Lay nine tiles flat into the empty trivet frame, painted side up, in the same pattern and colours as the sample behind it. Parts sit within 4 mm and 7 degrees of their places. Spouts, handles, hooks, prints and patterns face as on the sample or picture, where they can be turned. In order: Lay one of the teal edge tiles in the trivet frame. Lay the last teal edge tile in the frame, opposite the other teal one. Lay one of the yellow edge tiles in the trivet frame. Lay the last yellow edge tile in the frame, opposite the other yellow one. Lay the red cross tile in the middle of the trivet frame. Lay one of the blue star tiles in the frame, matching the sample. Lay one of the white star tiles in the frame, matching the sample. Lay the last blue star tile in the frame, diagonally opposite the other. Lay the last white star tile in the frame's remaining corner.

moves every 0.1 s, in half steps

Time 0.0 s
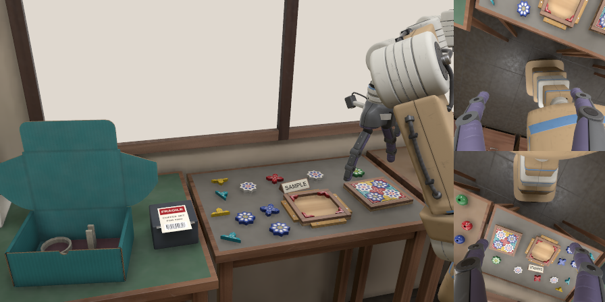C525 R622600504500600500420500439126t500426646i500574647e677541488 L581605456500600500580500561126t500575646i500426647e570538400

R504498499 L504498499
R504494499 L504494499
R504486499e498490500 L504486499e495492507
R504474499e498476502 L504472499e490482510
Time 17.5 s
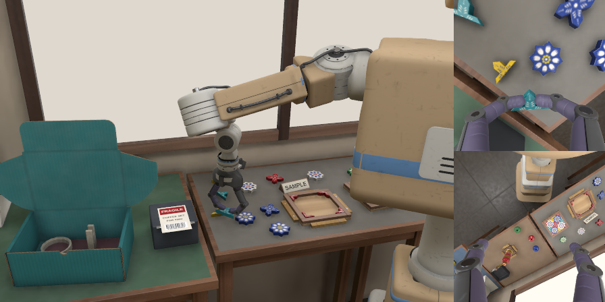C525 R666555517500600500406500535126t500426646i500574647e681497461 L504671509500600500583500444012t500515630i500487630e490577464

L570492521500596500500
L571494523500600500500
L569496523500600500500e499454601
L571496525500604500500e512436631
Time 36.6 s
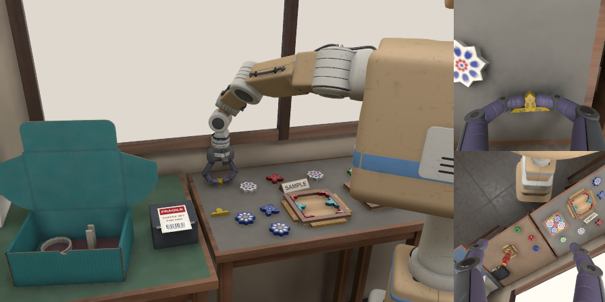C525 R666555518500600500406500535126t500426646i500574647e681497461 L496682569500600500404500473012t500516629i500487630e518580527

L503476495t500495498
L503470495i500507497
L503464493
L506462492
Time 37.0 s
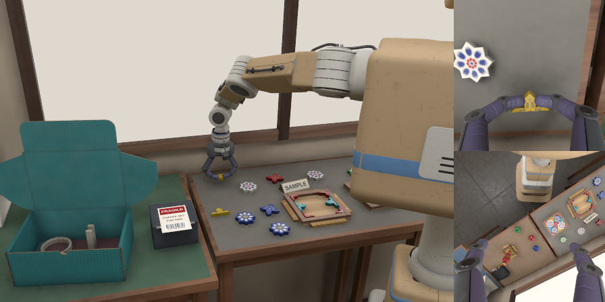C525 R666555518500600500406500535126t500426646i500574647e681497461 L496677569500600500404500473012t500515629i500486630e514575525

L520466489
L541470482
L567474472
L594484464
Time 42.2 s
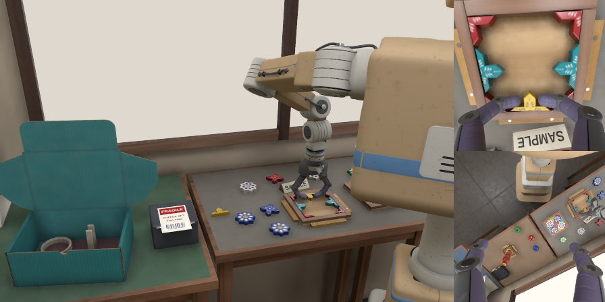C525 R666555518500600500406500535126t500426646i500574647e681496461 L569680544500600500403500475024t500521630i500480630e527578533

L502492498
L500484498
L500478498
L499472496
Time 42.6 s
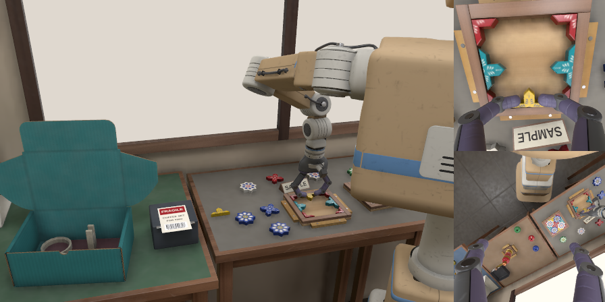C525 R666555518500600500406500535126t500426646i500574647e681496461 L569677544500600500403500475024t500521630i500480630e526577533

L493470495
L467472489
L436476482
L401482471
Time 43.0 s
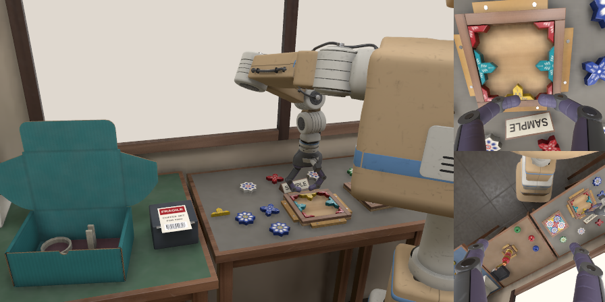C525 R667555518500600500406500535126t500426646i500574647e681496461 L561672542500600500403500475024t500520630i500480630e518573529

L375490465500498500500
L358496461
L355498459
L355496459500498502500
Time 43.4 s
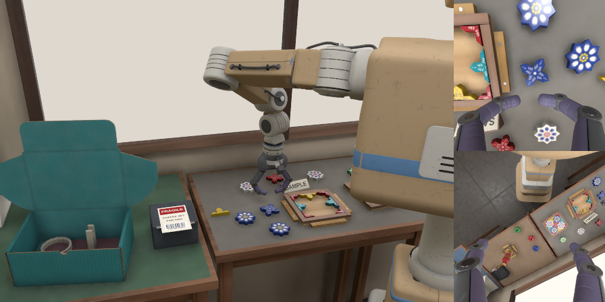C525 R666555517500600500406500535126t500426646i500574647e681496461 L532671534500600500403500474024t500520630i500480630e499566510

L358498461
L368504463
L384508467e483484453
L417508476e492494473
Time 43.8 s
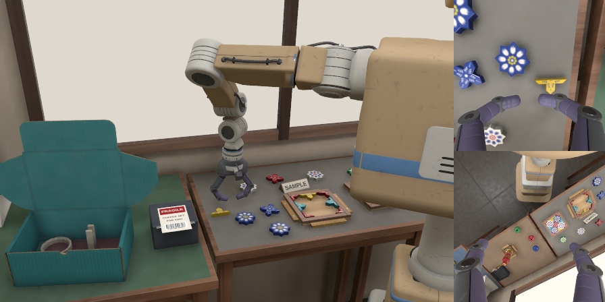C525 R666555517500600500406500535126t500426646i500574647e681497461 L506672527500600500404500473024t500520630i500480630e491559494

L447508483e497500488
L478502493
L495498497
hold
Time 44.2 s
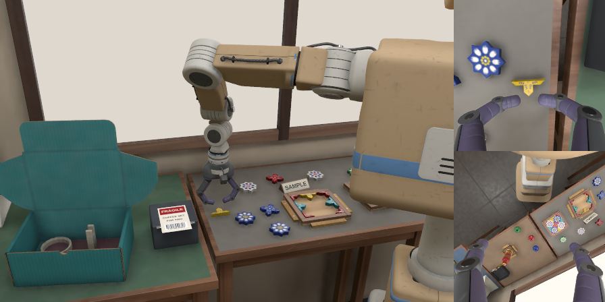C525 R667555518500600500406500535126t500426646i500574647e681497461 L496674525500600500404500473024t500520630i500480630e491559492

hold
L503510497500498500500
L503524497500496500500
L502528500
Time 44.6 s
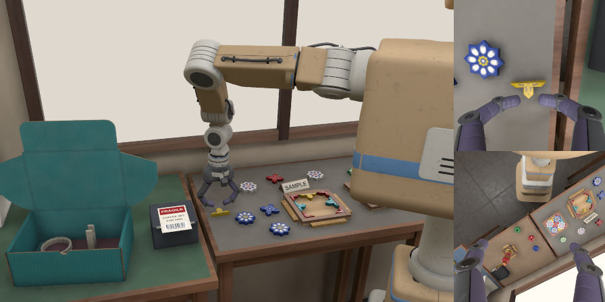C525 R666555517500600500406500535126t500426646i500574647e681497461 L496677525500600500404500472024t500520630i500480630e491560495

L502524498
L502518498
L501510496
L501504496
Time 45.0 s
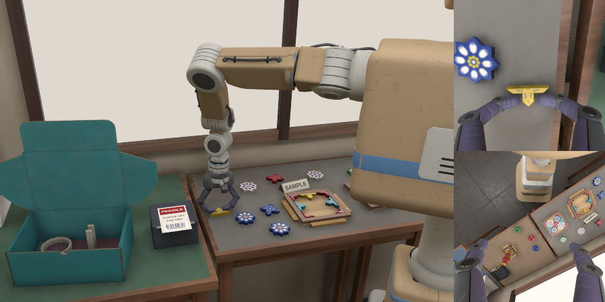C525 R666555518500600500406500535126t500426646i500574647e681497461 L496682525500600500404500471024t500520630i500480630e492563498

hold
L502496500
hold
Lt500495500i500505500
hold
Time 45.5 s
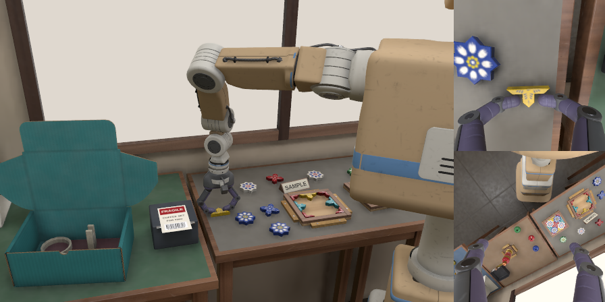C525 R666555518500600500406500535126t500426646i500574647e681497461 L496682525500600500404500471024t500520630i500480630e493563498

Lt500495500i500505500
Lt500497500i500505500
Lt500502500i500501500
Lt500500498i500503498
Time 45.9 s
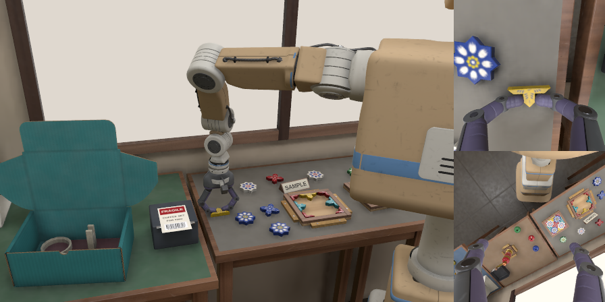C525 R666555518500600500406500535126t500426646i500574647e681497461 L496682525500600500404500471014t500516631i500485631e493563498

Lt500498497i500506496
Lt500496497i500507496
hold
L502490498t500495499i500506498
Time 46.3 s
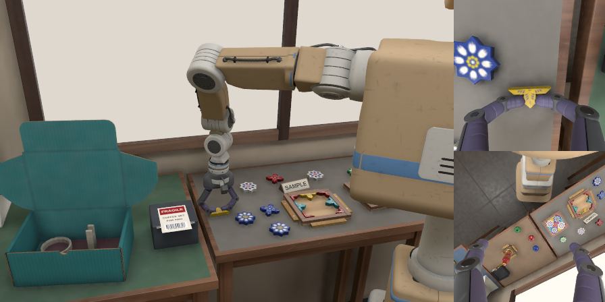C525 R666555518500600500406500535126t500426646i500574647e681497461 L496682525500600500404500471013t500516629i500486629e493563498

L502482498
L502474498i500507498
L501468496i500508497
L503464495
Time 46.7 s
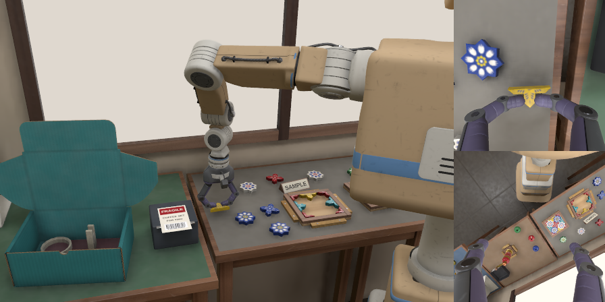C525 R666555518500600500406500535126t500426646i500574647e681497461 L496677525500600500404500472012t500515630i500486630e491560495

L510464498
L532468497
L558474495
L589482496500502500500
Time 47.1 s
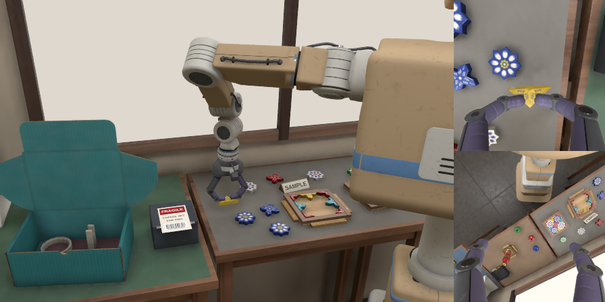C525 R666555517500600500406500535126t500426646i500574647e681497461 L505671524500600500404500472012t500515630i500486630e490558492

L612490495
L626494494
L628496493
L628496493e542532583
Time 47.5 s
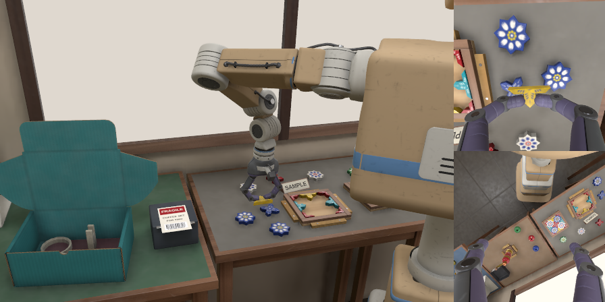C525 R667555518500600500406500535126t500426646i500574647e681497461 L532670524500600500404500472012t500515630i500486630e494563502

L632498492500502498500
L628498493
L627502491
L618510493500500500500
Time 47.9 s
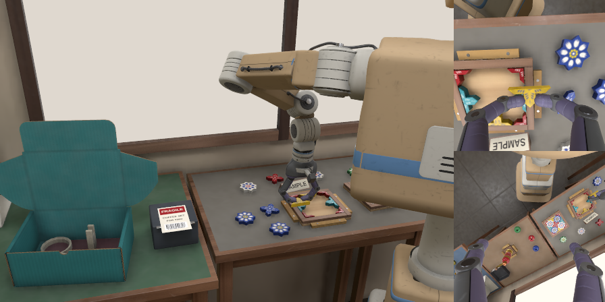C525 R667555518500600500406500535126t500426646i500574647e681496461 L559671523500600500404500474012t500515630i500486630e511572523

L609518491
L579518494
L550516495
L521508495
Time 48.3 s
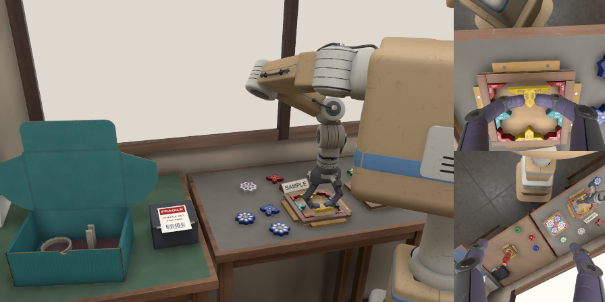C525 R667555518500600500406500535126t500426646i500574647e681496461 L574675522500600500404500474012t500515630i500486630e528580533

L505500497
hold
hold
L502498502491502498500
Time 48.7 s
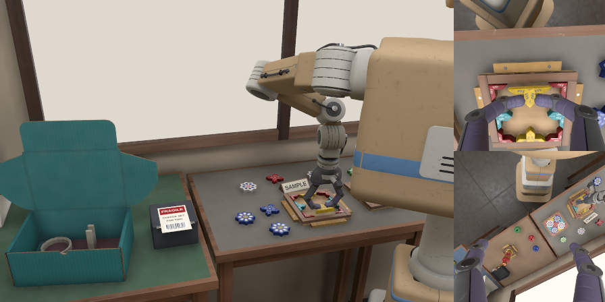C525 R666555518500600500406500535126t500426646i500574647e681496461 L574676522500600499404500474012t500515630i500486630e529580533

L503500503483504496500
L503502503
L502502500
L502504498
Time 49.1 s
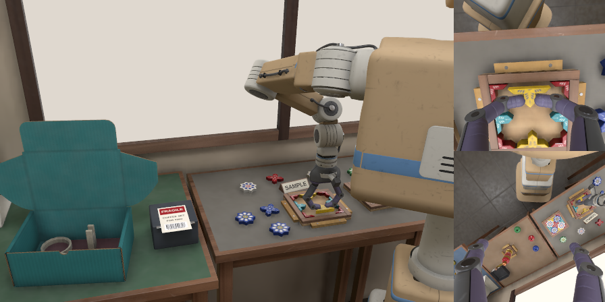C525 R666555518500600500406500535126t500426646i500574647e681496461 L575677523502600492403500475012t500515630i500486630e528580533

L501506496500500500500
L501510496
L501512496
L503510495
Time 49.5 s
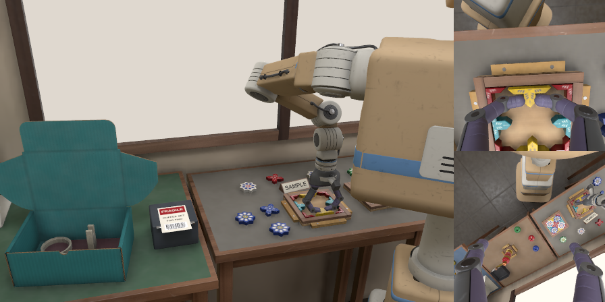C525 R667555518500600500406500535126t500426646i500574647e681496461 L575679522502600492403500475012t500515630i500486630e528581532

L503506495
hold
hold
L500496498t500496498i500506497
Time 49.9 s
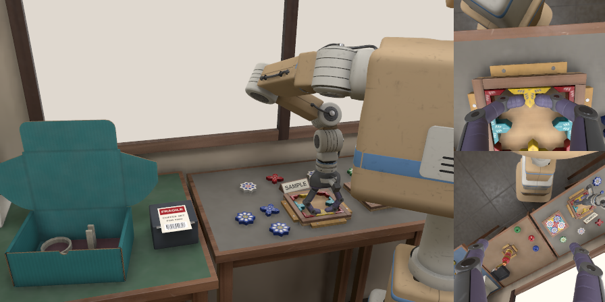C525 R667555518500600500406500535126t500426646i500574647e681496461 L575680522502600492403500475012t500515630i500486630e528582532

Lt500499499i500502499
L502494498t500501500i500499500e503492505
L502490498t500503500i500497500
L502484498t500505500i500495500
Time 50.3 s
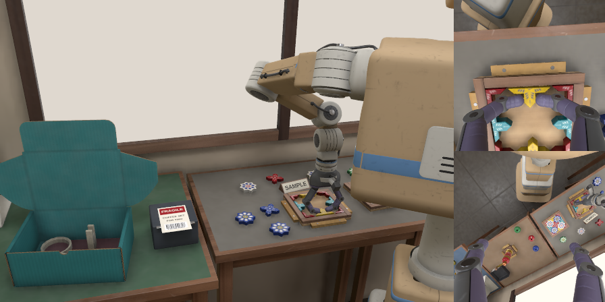C525 R666555518500600500406500535126t500426646i500574647e681497461 L575679522502600492403500475015t500517630i500485631e528581533

L500478498t500512500i500488500
L500472500t500509500i500490500
L497470505500498500500t500505500
L487472524500494500500i500498500
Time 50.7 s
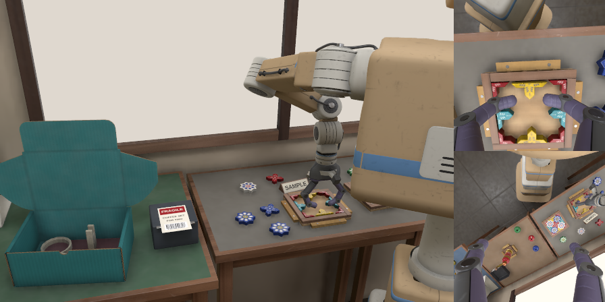C525 R666555518500600500406500535126t500426646i500574647e681497461 L574674523502600492403500474036t500527630i500474631e527578533

L473476545502490502500
L459484571502486502500
L445490593504482501500
L440494604505480503500
